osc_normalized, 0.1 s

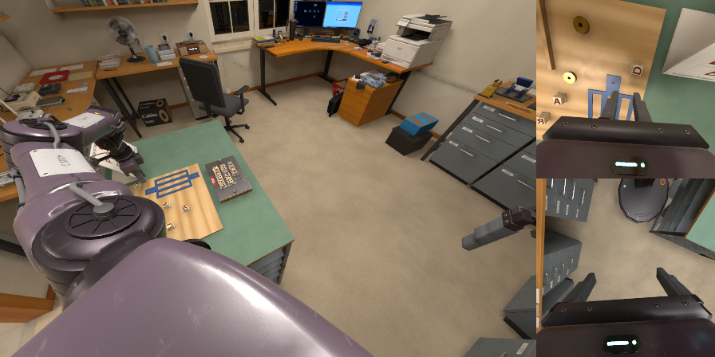R 386 -217 380, 0 0 -100, 0 100 0, 110. L 212 776 72, 0 -1 -100, 40 92 -1, 26. Base. Head 35 50. Camera 116 47 661, 52 37 -77, 57 -82 0

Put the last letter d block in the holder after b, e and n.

[0.000, 0.000, 0.000, 0.000, 0.000, 0.000, -1.00, -0.063, 0.068, -0.015, -0.004, -0.001, -0.086, 0.53, 0.000, 0.000, 0.000, 0.000, 0.000]
